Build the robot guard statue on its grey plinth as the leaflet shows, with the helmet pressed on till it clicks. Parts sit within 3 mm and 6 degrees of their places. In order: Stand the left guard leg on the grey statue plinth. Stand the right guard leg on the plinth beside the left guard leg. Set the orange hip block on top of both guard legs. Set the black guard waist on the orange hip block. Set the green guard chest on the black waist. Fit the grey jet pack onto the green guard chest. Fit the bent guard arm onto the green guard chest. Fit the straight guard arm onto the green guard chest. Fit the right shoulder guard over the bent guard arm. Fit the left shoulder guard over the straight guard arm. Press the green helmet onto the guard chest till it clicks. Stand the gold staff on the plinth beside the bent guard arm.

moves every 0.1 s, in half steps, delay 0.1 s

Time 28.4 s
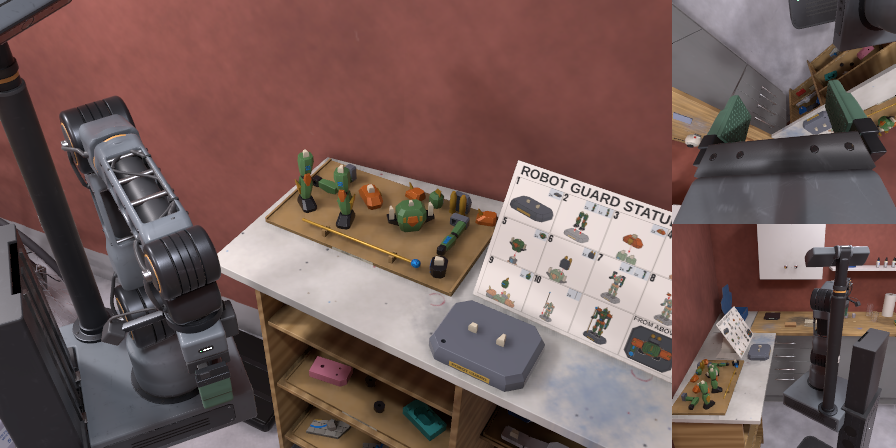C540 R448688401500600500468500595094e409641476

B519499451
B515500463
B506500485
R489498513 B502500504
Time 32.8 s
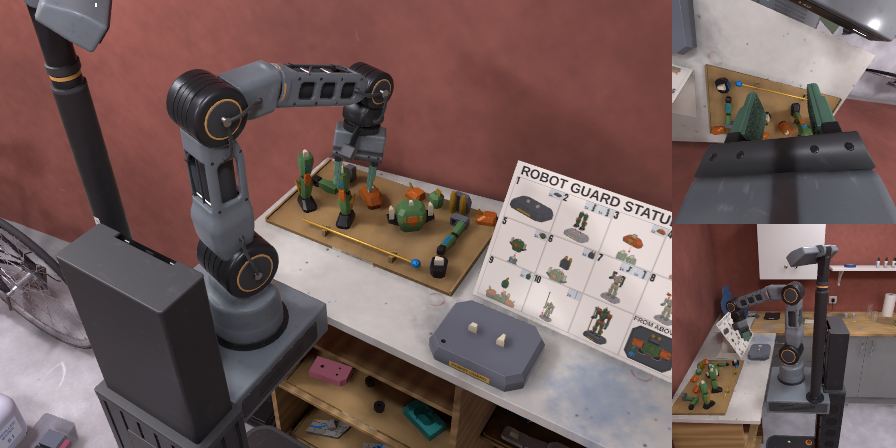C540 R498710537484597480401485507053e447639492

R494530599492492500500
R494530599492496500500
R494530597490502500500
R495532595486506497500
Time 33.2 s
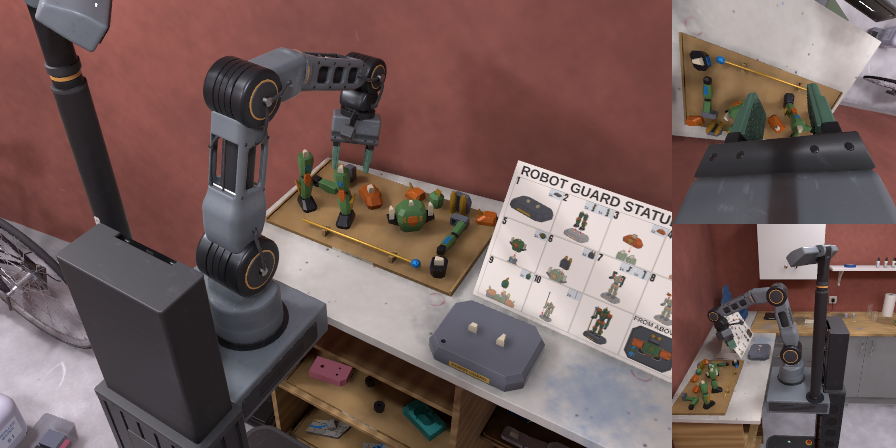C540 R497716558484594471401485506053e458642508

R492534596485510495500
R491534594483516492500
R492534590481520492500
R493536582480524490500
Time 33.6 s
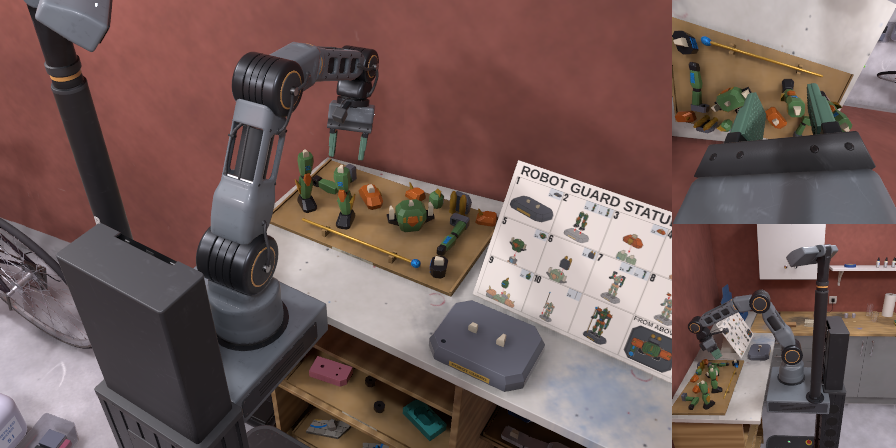C540 R495723579485591460402491518053e465652528

R493538564482522490500
R493536543488516491500
R497528524493510494500
R500520510
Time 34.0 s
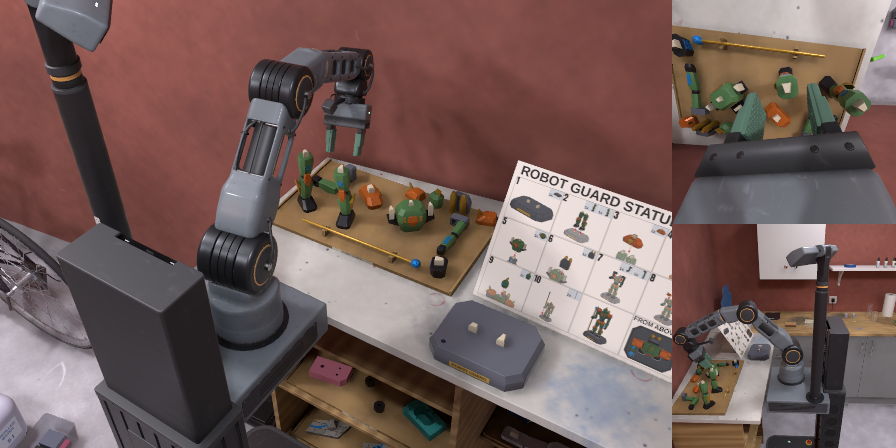C540 R494730589485587453405500530053e468661540

R500510502
hold
R500500500
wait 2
R499504496
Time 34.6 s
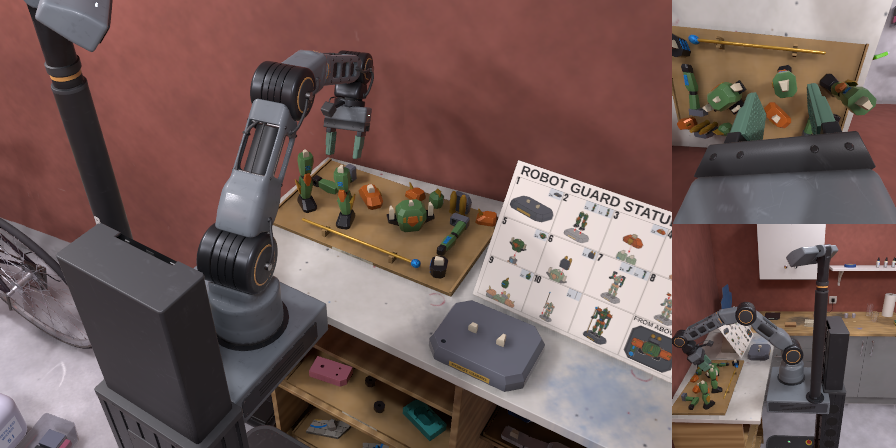C540 R494732589485587453405500531053e468662540

R498510491
R497522485
R497534483
R497542485
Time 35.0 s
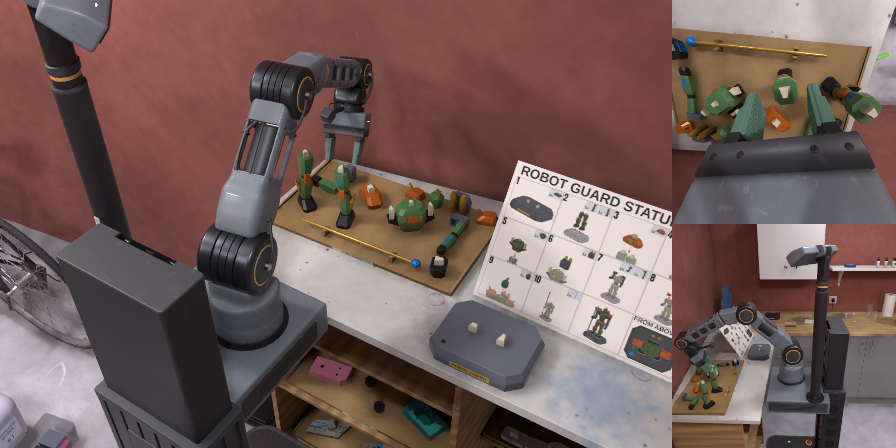C540 R493736587485587453405500531053e468661540

R497546487
R496544489
R496536489
R498526491
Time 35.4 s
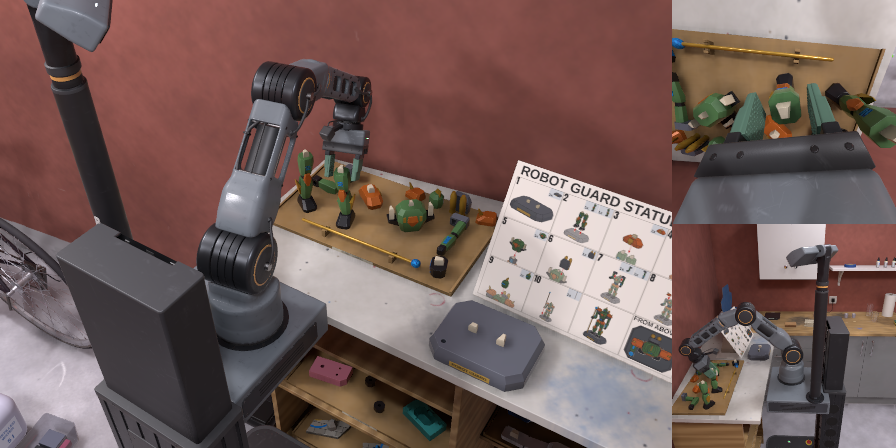C540 R492746584485587453405500531053e469662541

R499516496
hold
R500502500
R500500500500500500470
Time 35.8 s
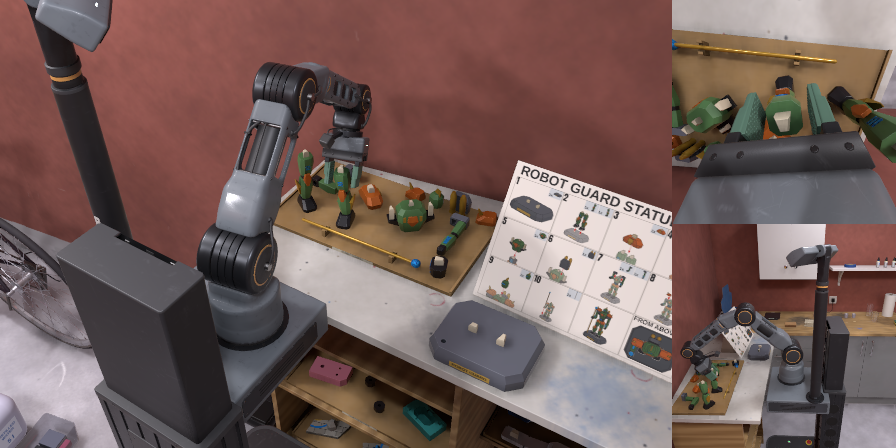C540 R492748584485587453405500531053e469663541

hold
hold
hold
hold
hold
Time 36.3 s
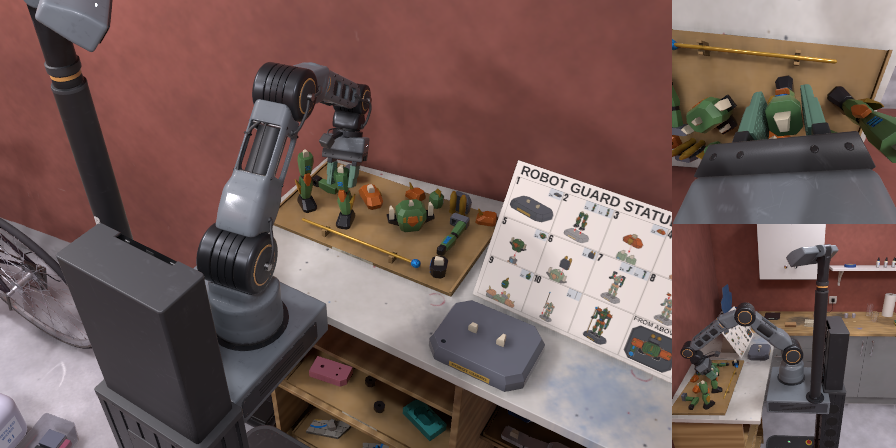C540 R492748584485587453405500531035e469663541

hold
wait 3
R500490500
R500478500
R502458500
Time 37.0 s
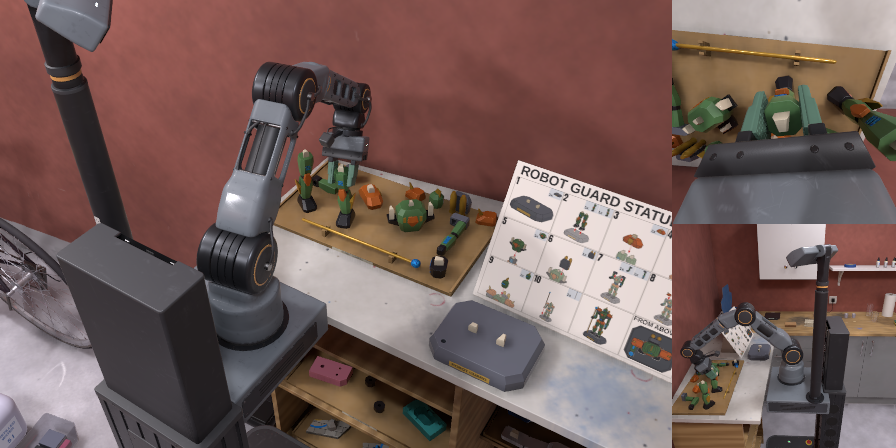C540 R492746584485587453405500531035e469662540

R505444495500502498500
R523448468500508498500
R542464437500516500500
R553476421500520500500
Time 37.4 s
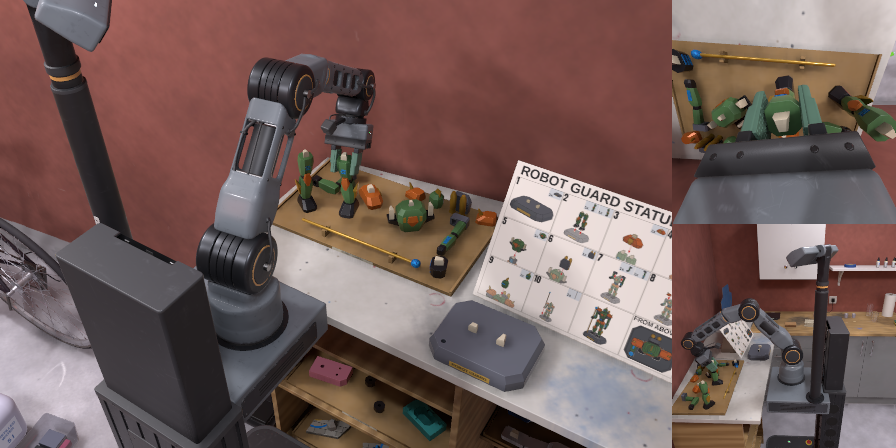C540 R497736577483587454407501537035e469656533

R554482417500522500500
R554486417500524500500
R556488416500524500500
R558490418500524500500
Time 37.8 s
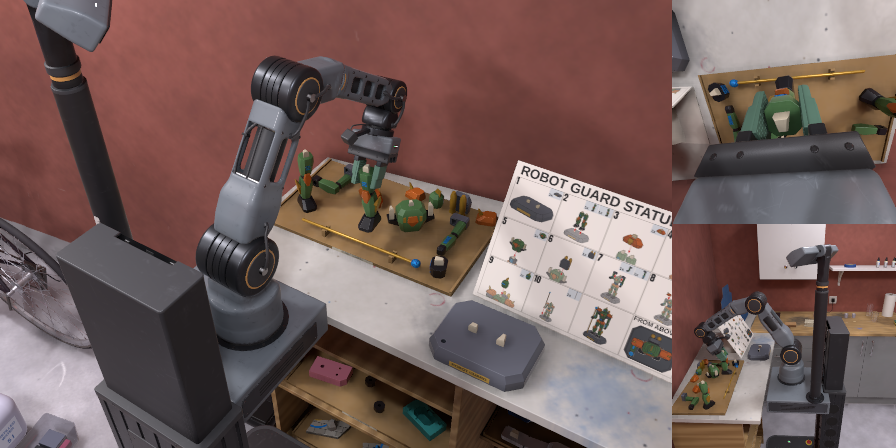C540 R509733558474587459415500553035e473651522

R560492418500522498500
R560492418500520498500
R560492418500518498500
R562492419500516498500
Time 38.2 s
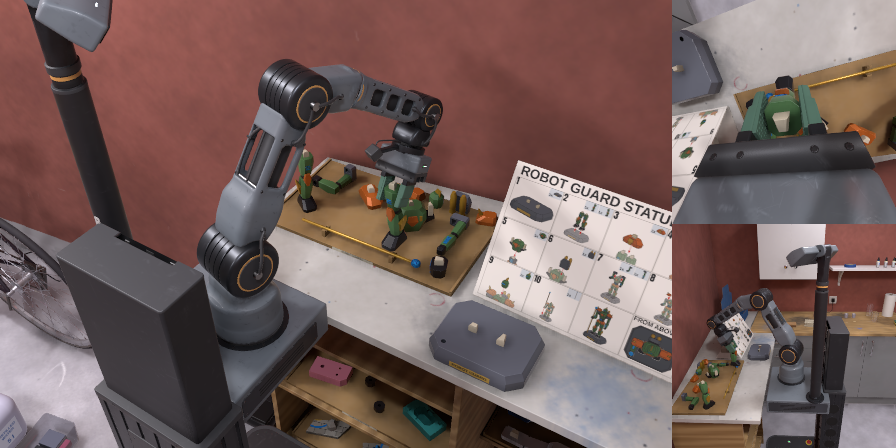C540 R521731540469588464425500566035e477649513

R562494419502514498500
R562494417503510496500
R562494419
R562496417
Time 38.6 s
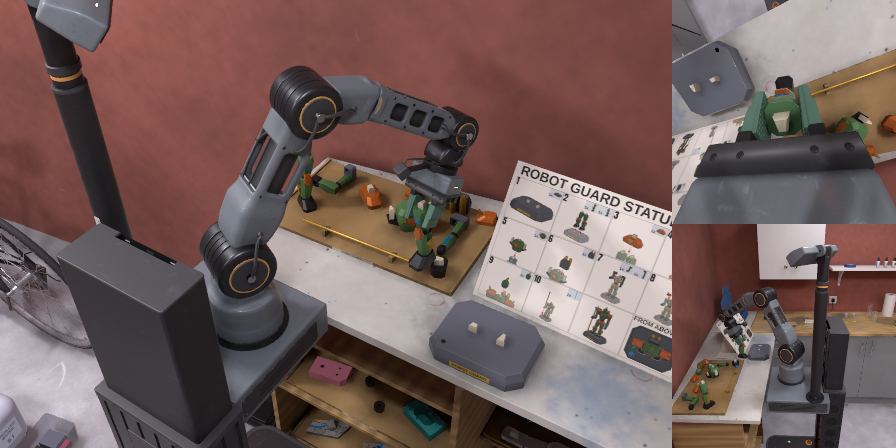C540 R534730522468589468430500571035e481650506

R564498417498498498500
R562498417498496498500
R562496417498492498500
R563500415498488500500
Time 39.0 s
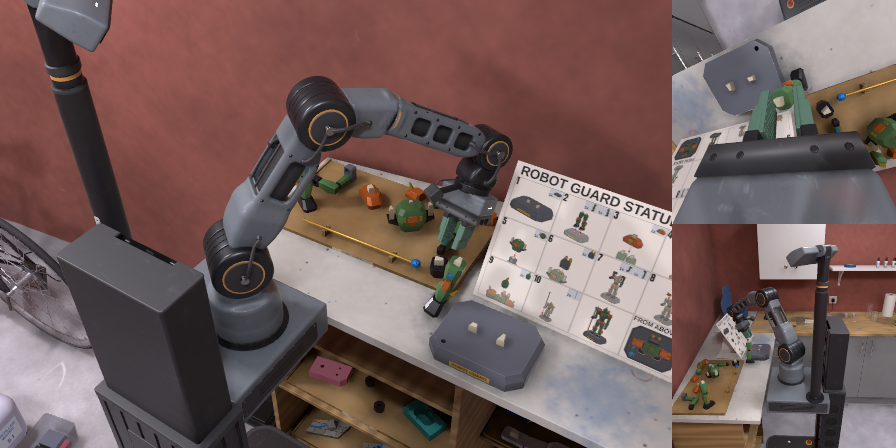C540 R548729504469589467428501570023e488652501

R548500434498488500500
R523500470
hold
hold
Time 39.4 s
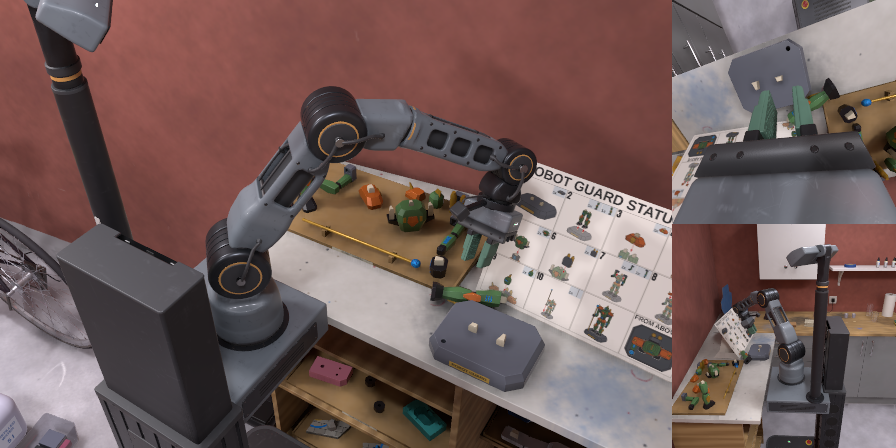C540 R554729495471589465425501566023e491654498

R500502500500500500500
R499506504502498500500
R500512508504494503500
R501518513507486506500
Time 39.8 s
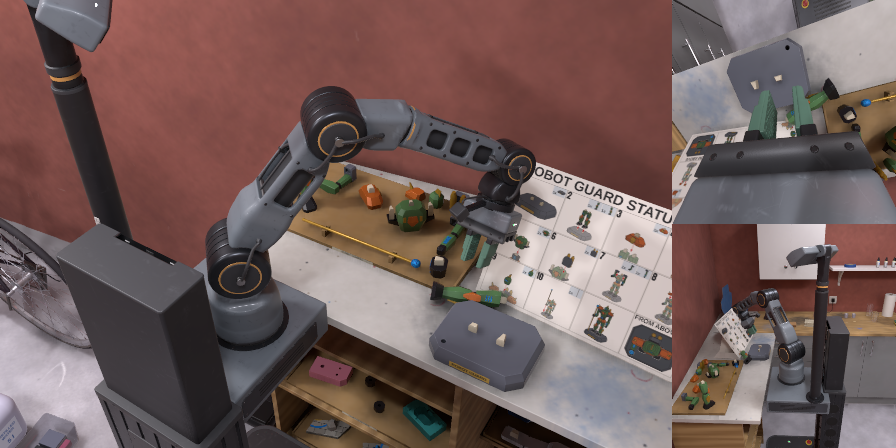C540 R554730496471589466423500564023e492655499

R501518515515476507500
R499520514522466511500
R499520516526458514500
R500522518526456514500
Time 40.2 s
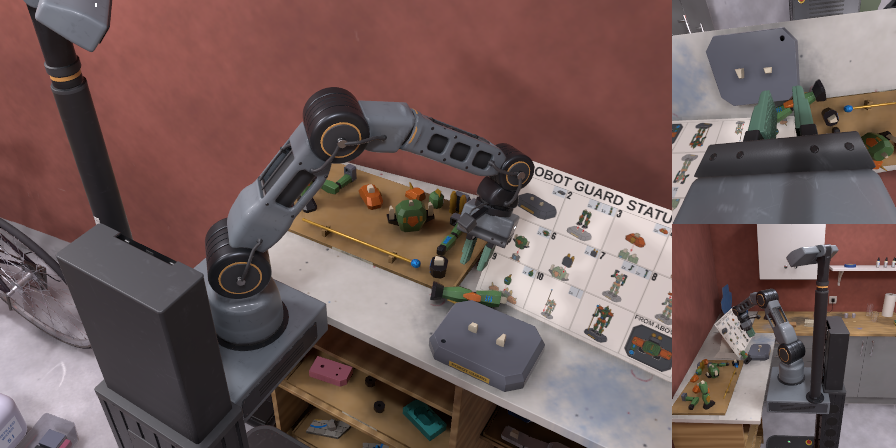C540 R554735499471592472411485543023e493655499

R500524518528456512520
R500526518528454512500
R500526518529454510500
R500524520529454510500
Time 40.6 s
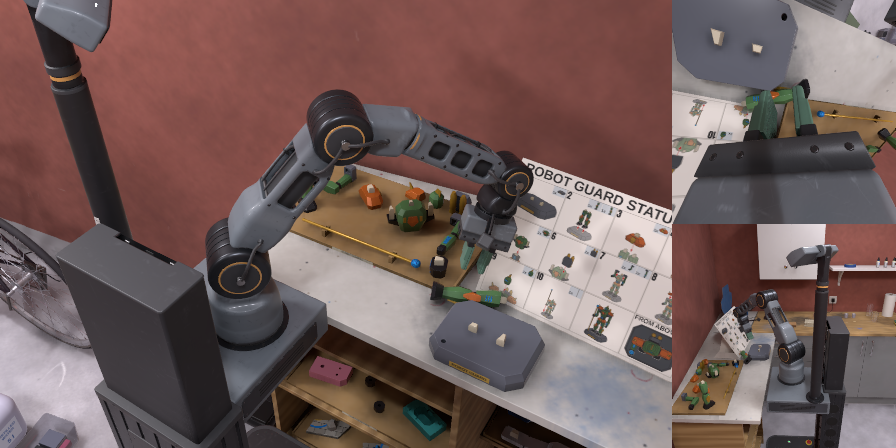C540 R554740504471594482404472505026e494657499

R500524518527454510500
R500526518527454508500
R500526520529454508500
R498526520529454508500
